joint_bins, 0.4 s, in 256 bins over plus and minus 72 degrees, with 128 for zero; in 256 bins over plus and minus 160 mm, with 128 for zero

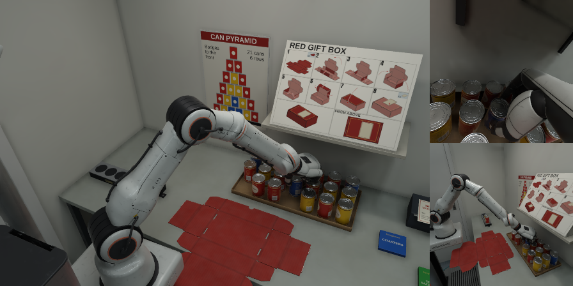R joints 34 39 97 84 13 -79, 709 -336 86, 23 17 -96, 80 -59 9, 31, tips 21 30 177, 21 103 178, 9 61 106, -14 57 94, -31 55 84. Torso joints 525. Base. Camera -332 -517 1011, 72 38 -58, 42 -90 -6

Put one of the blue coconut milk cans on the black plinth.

128 128 128 129 128 127 22 130 151 122 131 106 122 128 128 122 128 128 123 129 129 124 128 128 128 128
